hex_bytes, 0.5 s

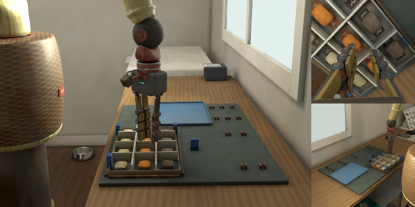R -24 393 1051, -1 100 0, 75 1 -66, 26. Camera 487, -1 28 96, 100 2 0

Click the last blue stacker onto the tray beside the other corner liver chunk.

AFA9117FC80E80DC88CD6
